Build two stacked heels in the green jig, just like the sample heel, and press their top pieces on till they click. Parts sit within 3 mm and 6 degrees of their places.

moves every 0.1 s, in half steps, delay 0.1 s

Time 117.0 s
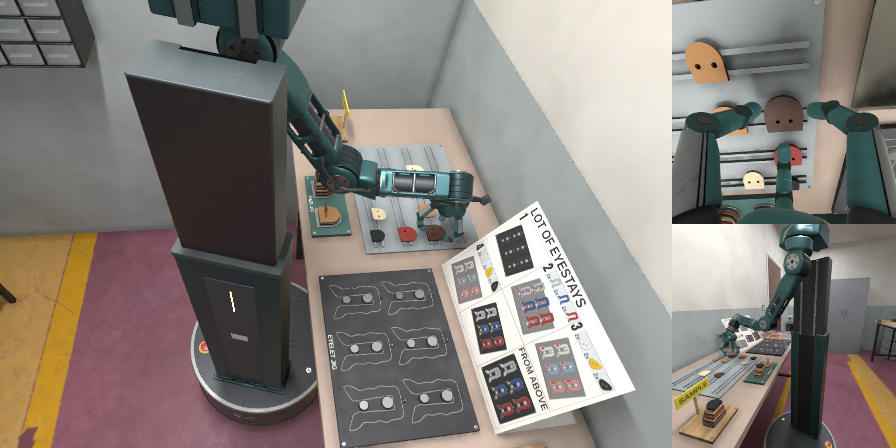C553 R593738431499600500455499411061t500461653i534519652m466520652e520682426

hold
R500510500500500498500t500503500i498499500m502499500
R500518500t500509500i493496500m507496500
R498516502t500512500i490494500m510494500
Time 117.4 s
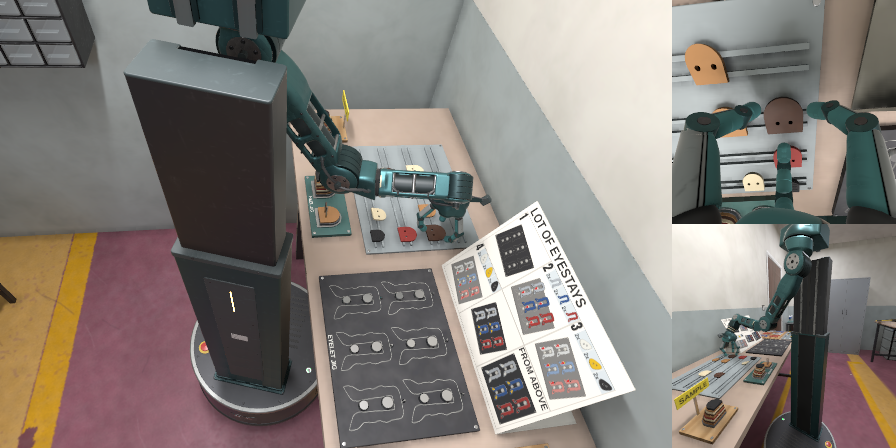C553 R593739431500600500455500411059t500462653i533519652m467519652e520682426

R500508502t500512500i490494500m510494500
Rt500505500i496498500m508495500
Rt500505500i496497500m504498500
Rt500502499i498499499m502499499
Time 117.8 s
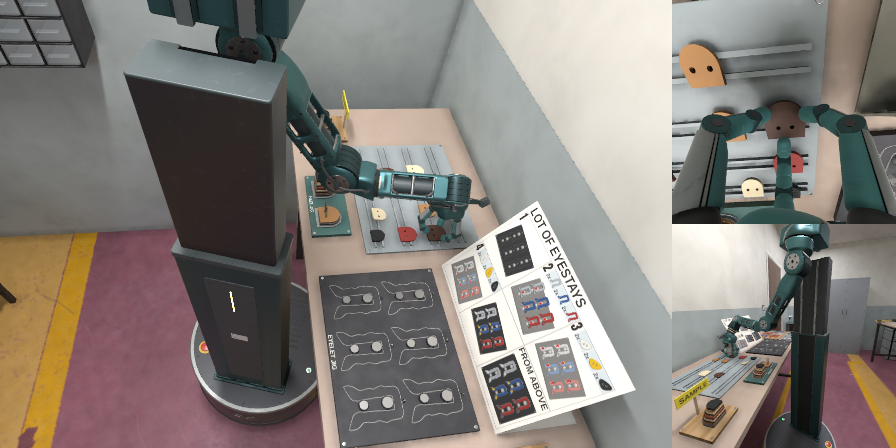C553 R593740431500600500454500411039t500474653i525514653m475514653e520682426

R500504500t500505498i493496497m506497497
Rt500507497i489494496m510494496
Rt500509496i488493495m512493495
hold
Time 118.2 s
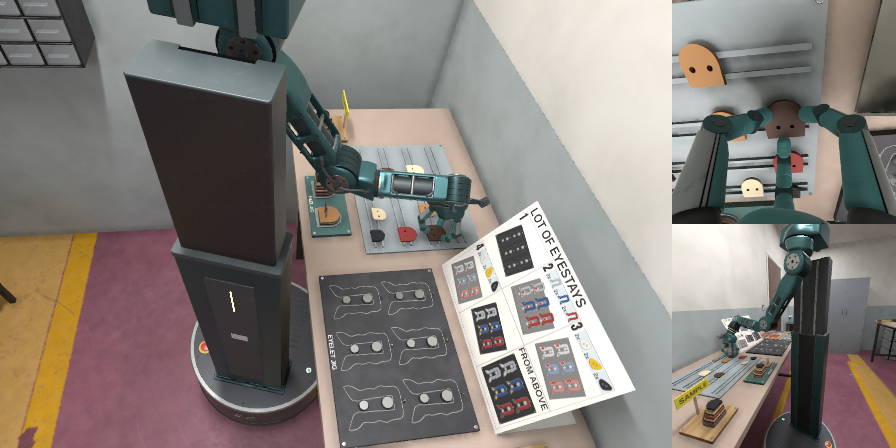C553 R593740431500600500454500411038t500475652i525514652m475514652e520682426

hold
R498498500t500509497
R496492502
R486478502
R469468504
R443462507
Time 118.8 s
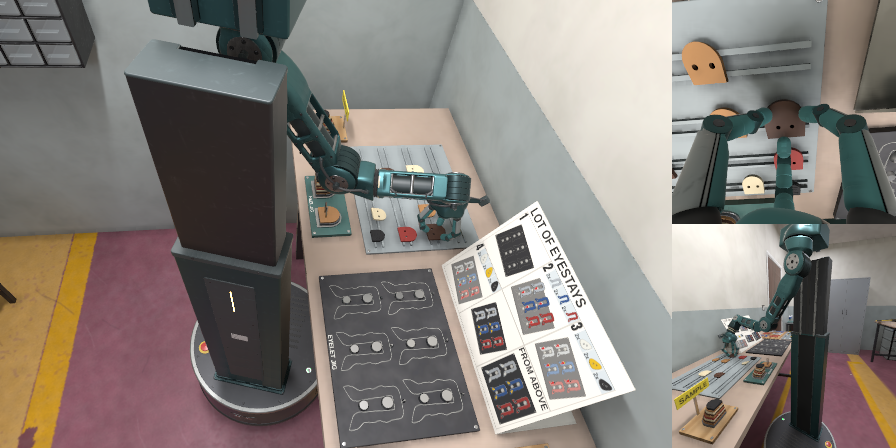C553 R591737431500600500455500411038t500475652i525514652m475514652e517684426

R418462510
R402466512
R394472513
R390480513
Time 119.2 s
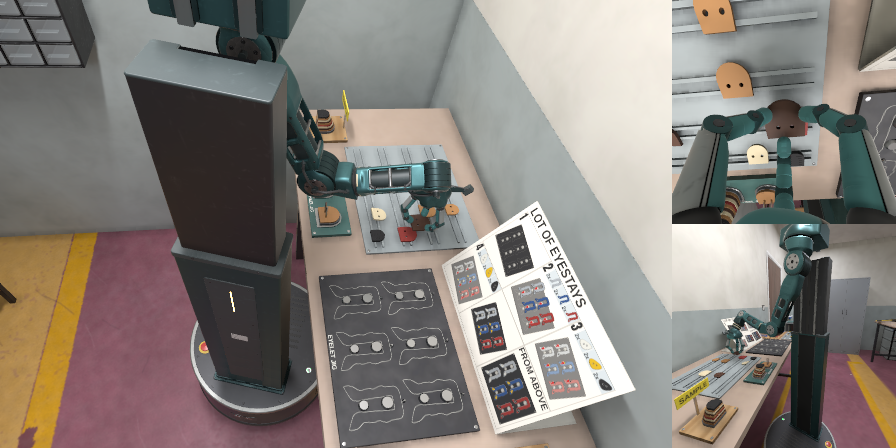C553 R575730433501600500455500411038t500475652i525514652m475514652e501692428

R390484513
R390486513
R389488515
R389492515
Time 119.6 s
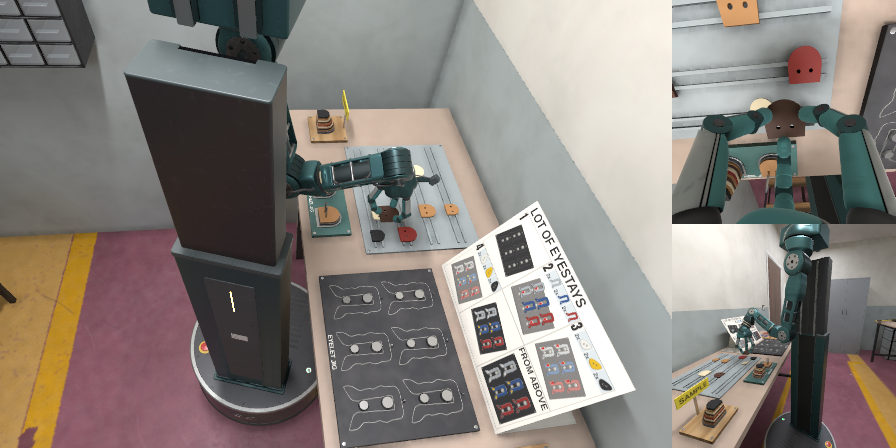C553 R552726436501600500454500411038t500475652i525514652m475514652e482696431

R389492515
R394494513
R400496512
R418498510
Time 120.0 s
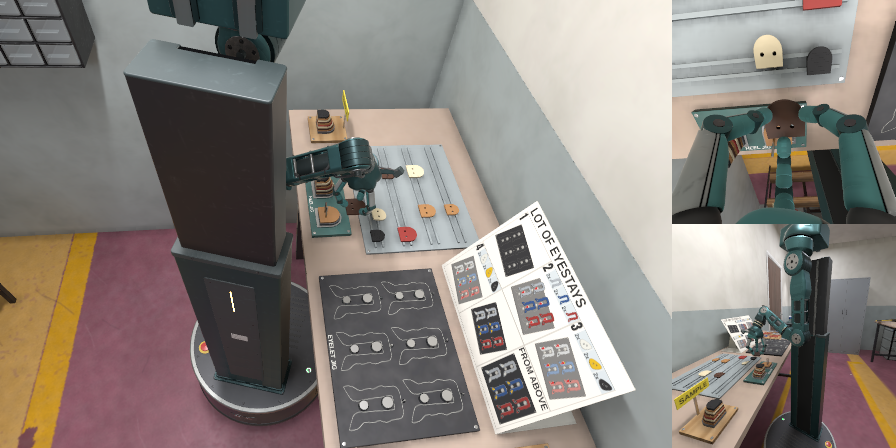C553 R530724438501600500455500411038t500475652i525514652m475514652e461695436

R440498509
R465500504
R482502502
hold
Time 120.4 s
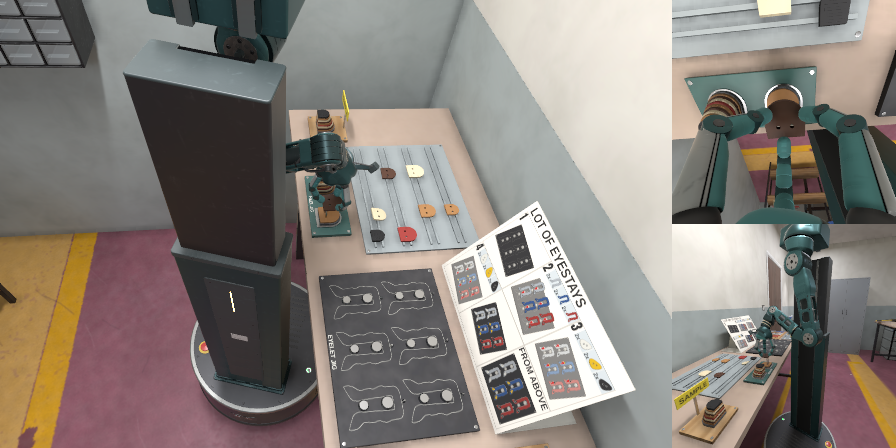C553 R518724439501600500454500411038t500475652i525514652m475514652e451693439

R498500500
hold
hold
R500504502500502500500
